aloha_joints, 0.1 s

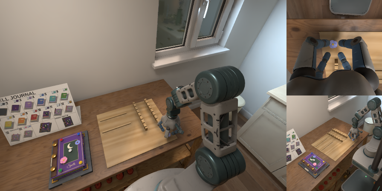R joints 78 -78 21 131 0 28 -48, 387 -162 62, 0 0 -100, 66 75 0, 43, tips 0 -31 158, 31 0 157, 0 31 157, -31 0 157. Torso joints 577. Base. Camera 18 135 794, 69 -24 -69, -33 -94 0
[1.360, -1.361, 0.370, 2.287, 0.000, 0.490, -0.842, 0.27, 0.000, -0.031, 0.158, 0.031, 0.000, 0.157, 0.000, 0.031, 0.157, -0.031, 0.000, 0.157, 0.577, 0.000, 0.000, 0.000]

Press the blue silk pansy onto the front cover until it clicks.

[1.363, -1.352, 0.400, 2.287, 0.003, 0.455, -0.855, 0.27, 0.000, -0.030, 0.158, 0.030, 0.000, 0.157, 0.000, 0.030, 0.157, -0.031, 0.000, 0.157, 0.577, 0.000, 0.000, 0.000]
